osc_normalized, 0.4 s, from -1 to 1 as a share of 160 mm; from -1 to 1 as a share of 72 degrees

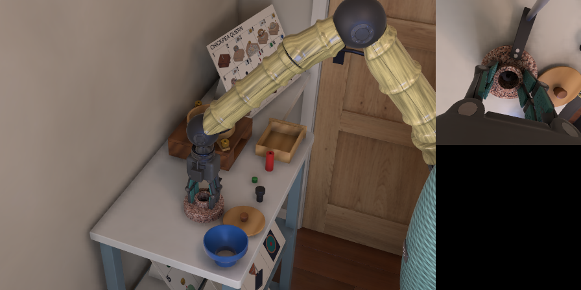R 738 -152 49, 0 0 -100, -97 24 0, 52. Camera 505 1055 1158, 13 -79 -60, -99 -16 0

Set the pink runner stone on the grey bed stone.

[0.006, -0.057, 0.143, 0.000, 0.000, 0.000, 0.25]
